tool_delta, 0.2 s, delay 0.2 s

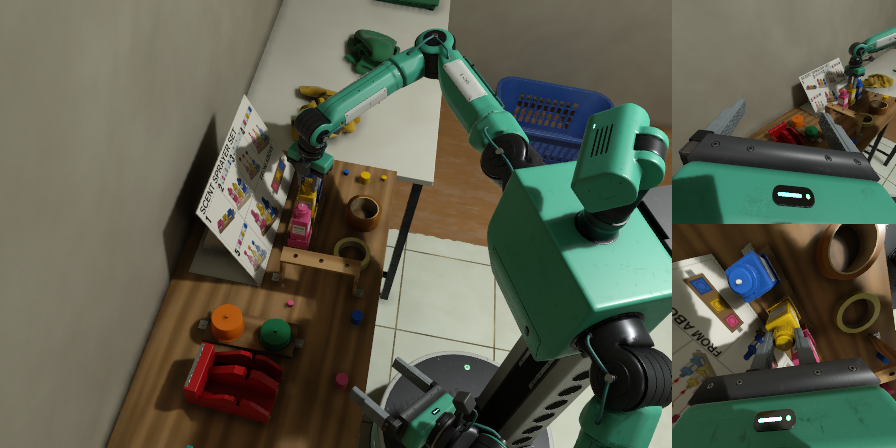R 45 1273 1106, 0 100 0, 86 0 -51, 30. L 165 981 433, -72 13 69, 68 38 63, 110. Camera 1426, 7 79 61, 100 -9 0

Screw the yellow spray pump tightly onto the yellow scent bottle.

R500500502500500505490 L500500500
